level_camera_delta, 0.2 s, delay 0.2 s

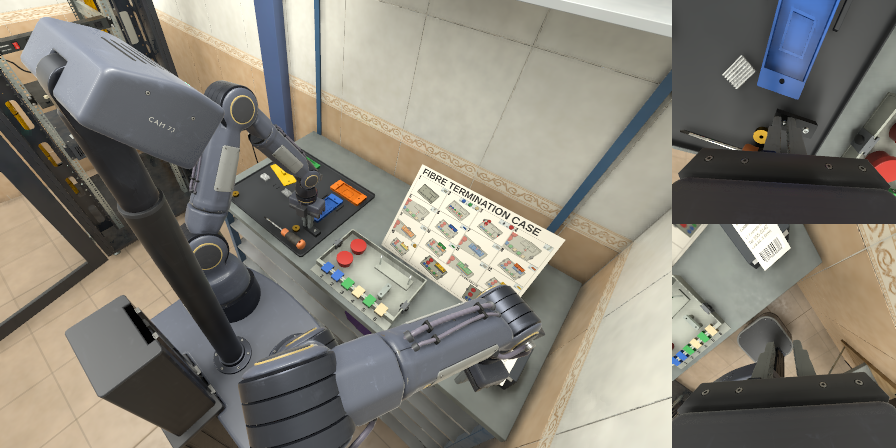R 244 651 203, 0 100 0, 28 0 -96, 26. L -77 871 752, -1 100 -1, 89 0 -46, 8. Base. Camera 902, 2 76 65, 100 -2 0

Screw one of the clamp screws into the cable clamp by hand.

R500500500 L508436491500495500492 B500500500
